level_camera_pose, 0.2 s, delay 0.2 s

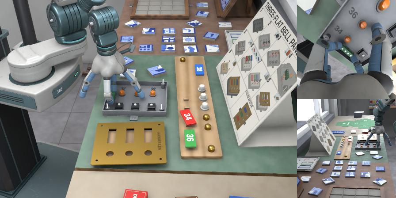R -140 701 983, 1 100 0, -6 0 -100, 42, tips 0 -30 157, 98 0 156, 0 31 157, -98 0 156. Base. Camera 725, -2 59 80, 100 3 0
R465675496501600500494500400042t500500500i500500500m500500500r500500500 B500500500

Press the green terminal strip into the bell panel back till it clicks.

R465675496500600500494500400049t500495500m500505500
